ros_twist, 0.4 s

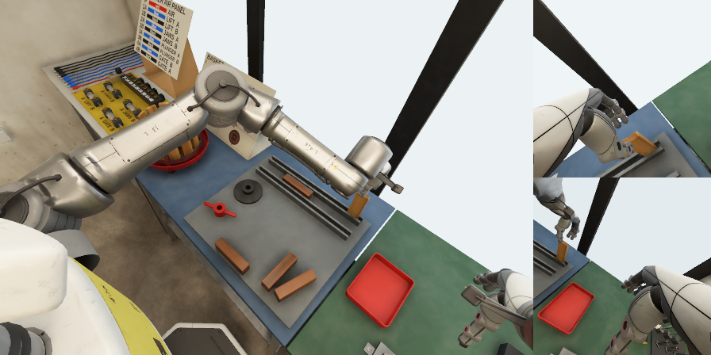R 558 -361 304, 0 0 -100, 100 0 0, 104, tips 9 -10 133, 25 112 135, 7 113 135, -11 113 131. L 767 -72 181, 0 0 -100, -100 -3 0, 35, tips 14 -25 134, 26 -76 135, 7 -77 136, -11 -43 71. Base. Camera 211 -175 782, 47 44 -77, 71 -70 3

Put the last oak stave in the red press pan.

right_twist: {linear: {x: -0.001, y: 0.001, z: 0.001}, angular: {x: 0.00, y: 0.00, z: 0.00}}
right_gripper: {position: 0.104}
right_thumb: {thumb_x: 0.000, thumb_y: 0.000, thumb_z: 0.000}
right_index: {index_x: 0.000, index_y: 0.000, index_z: 0.000}
right_middle: {middle_x: 0.000, middle_y: 0.000, middle_z: 0.000}
right_ring: {ring_x: 0.000, ring_y: 0.000, ring_z: 0.000}
left_twist: {linear: {x: -0.004, y: 0.002, z: -0.023}, angular: {x: 0.00, y: 0.00, z: 0.00}}
left_gripper: {position: 0.027}
left_thumb: {thumb_x: 0.002, thumb_y: -0.014, thumb_z: 0.000}
left_index: {index_x: 0.000, index_y: 0.010, index_z: -0.002}
left_middle: {middle_x: 0.000, middle_y: 0.015, middle_z: -0.002}
left_ring: {ring_x: 0.000, ring_y: 0.000, ring_z: 0.000}
cmd_vel: {linear: {x: 0.000, y: 0.000}, angular: {z: 0.000}}
